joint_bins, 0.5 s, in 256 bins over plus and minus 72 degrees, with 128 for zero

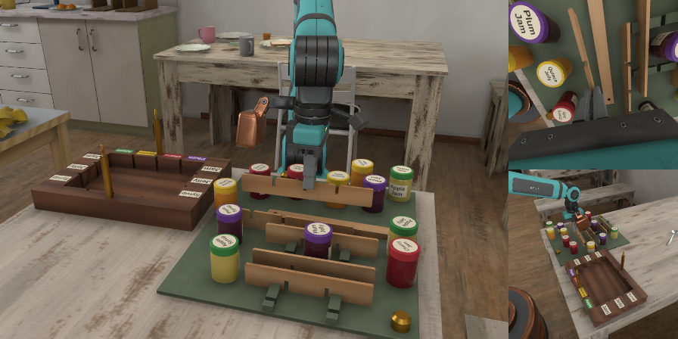R joints -21 4 107 0 68 102, 640 219 82, 0 0 -100, 99 16 0, 3. Camera 1388 472 467, -82 -40 -42, -44 90 -1

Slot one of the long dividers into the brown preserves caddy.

138 125 126 128 132 118 0
